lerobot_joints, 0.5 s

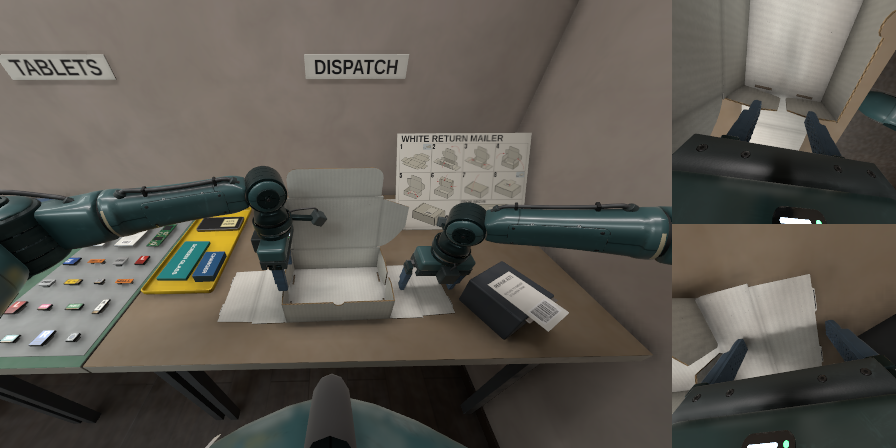R joints 97 53 -114 110 82 -65 58, 451 -228 840, 14 4 -99, 2 -100 -4, 110. L joints 88 33 -90 103 88 -88 -19, 442 105 901, 1 -1 -100, -100 -2 -1, 62. Torso joints 348. Base. Head -1 38. Camera 113 -2 1289, 79 -1 -61, -2 -100 0
{"right_j1.pos": 97.4, "right_j2.pos": 52.5, "right_j3.pos": -114.2, "right_j4.pos": 110.2, "right_j5.pos": 82.2, "right_j6.pos": -65.0, "right_j7.pos": 58.0, "right_grip.pos": 100, "left_j1.pos": 87.8, "left_j2.pos": 33.4, "left_j3.pos": -90.0, "left_j4.pos": 103.3, "left_j5.pos": 87.7, "left_j6.pos": -88.4, "left_j7.pos": -18.9, "left_grip.pos": 56, "t1.pos": 348.2, "forward.pos": 0.0, "left.pos": 0.0, "turn_left.pos": 0.0, "pan.pos": -1.0, "tilt.pos": 38.0}

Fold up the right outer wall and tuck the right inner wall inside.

{"right_j1.pos": 95.7, "right_j2.pos": 50.3, "right_j3.pos": -113.6, "right_j4.pos": 109.1, "right_j5.pos": 82.0, "right_j6.pos": -63.9, "right_j7.pos": 59.4, "right_grip.pos": 100, "left_j1.pos": 86.3, "left_j2.pos": 33.3, "left_j3.pos": -91.1, "left_j4.pos": 102.5, "left_j5.pos": 86.8, "left_j6.pos": -87.4, "left_j7.pos": -19.4, "left_grip.pos": 58, "t1.pos": 347.0, "forward.pos": 0.0, "left.pos": 0.0, "turn_left.pos": 0.0, "pan.pos": -1.0, "tilt.pos": 38.0}
